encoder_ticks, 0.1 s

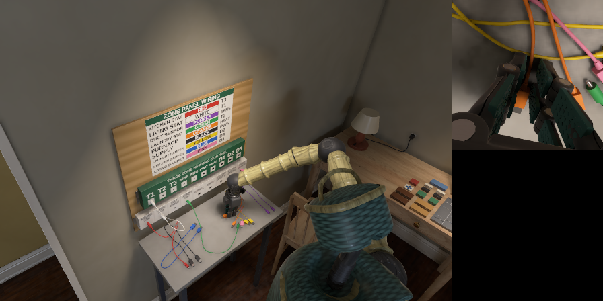R joints 104 18 50 93 -74 -52 -30, 760 1 22, 0 5 -100, -100 -8 -1, 15. Torso joints 678. Camera -235 454 1332, 72 -29 -63, -34 -94 5
3233,2252,2611,3108,1202,1460,1708,15,678

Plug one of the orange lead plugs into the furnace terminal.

3229,2252,2612,3104,1206,1459,1704,0,678
